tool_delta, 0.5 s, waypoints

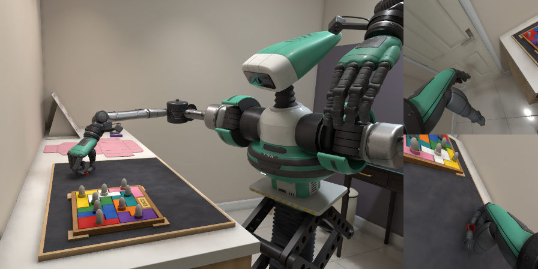R -407 334 1039, 1 100 0, -36 0 -93, 8, tips 18 29 106, 18 62 108, 6 44 72, -10 41 64, -21 39 58. L 245 40 491, 0 100 0, 77 0 63, 96, tips 15 12 123, 21 -106 124, 4 -106 125, -13 -107 122, -28 -104 102. Base. Camera 348, 1 16 99, 100 -4 0

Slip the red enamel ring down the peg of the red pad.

R558556444500500500492t500503499i501495498m500500494r500500495l501500497 L500500500500500500500 B501500500
